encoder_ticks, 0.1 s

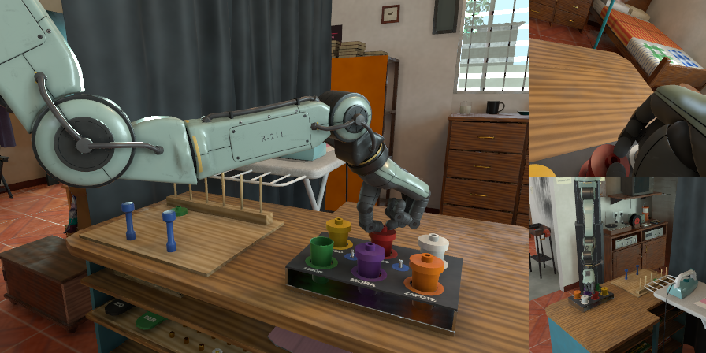R joints 5 20 79 4 -60 9, 730 -11 89, 6 15 -99, 98 -19 3, 4, tips 22 38 128, 25 68 131, 8 54 76, -14 52 68. Torso joints 710. Base. Camera 251 -484 349, 43 87 -23, 90 -44 -1
2100,2270,2950,2089,1371,2149,4,22,38,128,25,68,131,8,54,76,-14,52,68,710,0,0,2048

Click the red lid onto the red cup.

2100,2270,2953,2088,1368,2149,6,22,36,128,25,70,131,8,54,76,-14,52,68,710,0,0,2048
